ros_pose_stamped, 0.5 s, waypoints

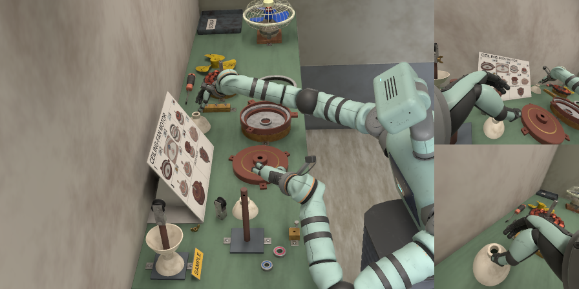R 672 -682 101, 56 3 -83, 5 -100 0, 46, tips 13 10 104, 18 68 105, 3 69 105. L 492 -135 207, -12 -88 -45, -96 21 -16, 45, tips 12 -11 104, 18 -69 105, 4 -68 105. Base. Camera 680 1096 1224, -3 -80 -60, -99 9 -8
right_pose: {position: {x: 0.6719, y: -0.6823, z: 0.1009}, orientation: {x: -0.956, y: -0.025, z: -0.293, w: 0.006}}
right_gripper: {position: 0.0461}
right_thumb: {thumb_x: 0.0131, thumb_y: 0.0099, thumb_z: 0.1041}
right_index: {index_x: 0.0177, index_y: 0.0684, index_z: 0.1053}
right_middle: {middle_x: 0.0034, middle_y: 0.0689, middle_z: 0.1053}
left_pose: {position: {x: 0.4916, y: -0.1351, z: 0.2073}, orientation: {x: 0.500, y: -0.690, z: 0.379, w: 0.360}}
left_gripper: {position: 0.0451}
left_thumb: {thumb_x: 0.0123, thumb_y: -0.0106, thumb_z: 0.1042}
left_index: {index_x: 0.0177, index_y: -0.0685, index_z: 0.1051}
left_middle: {middle_x: 0.0035, middle_y: -0.0682, middle_z: 0.1048}
base: {forward: 0.0000, left: 0.0000, turn_left: 0.000}

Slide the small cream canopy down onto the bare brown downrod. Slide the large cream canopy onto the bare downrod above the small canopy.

right_pose: {position: {x: 0.6716, y: -0.6814, z: 0.1024}, orientation: {x: -0.956, y: -0.025, z: -0.293, w: 0.006}}
right_gripper: {position: 0.0460}
right_thumb: {thumb_x: 0.0132, thumb_y: 0.0097, thumb_z: 0.1041}
right_index: {index_x: 0.0177, index_y: 0.0685, index_z: 0.1053}
right_middle: {middle_x: 0.0035, middle_y: 0.0686, middle_z: 0.1049}
left_pose: {position: {x: 0.5718, y: -0.1636, z: 0.0870}, orientation: {x: 0.629, y: -0.713, z: 0.207, w: 0.229}}
left_gripper: {position: 0.0453}
left_thumb: {thumb_x: 0.0123, thumb_y: -0.0103, thumb_z: 0.1042}
left_index: {index_x: 0.0177, index_y: -0.0687, index_z: 0.1051}
left_middle: {middle_x: 0.0035, middle_y: -0.0684, middle_z: 0.1049}
base: {forward: 0.0000, left: 0.0001, turn_left: 0.001}
